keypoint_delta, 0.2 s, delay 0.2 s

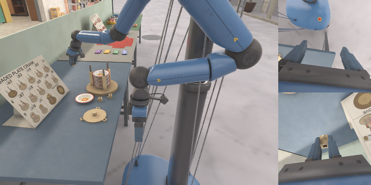R -471 498 1272, -35 91 21, -51 0 -86, 22. L 7 491 563, 0 100 0, -6 0 -100, 94. Base. Camera 681, 1 50 87, 100 -1 0

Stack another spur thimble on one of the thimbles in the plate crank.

R530472499489502487503501493 L500500500 B500500500
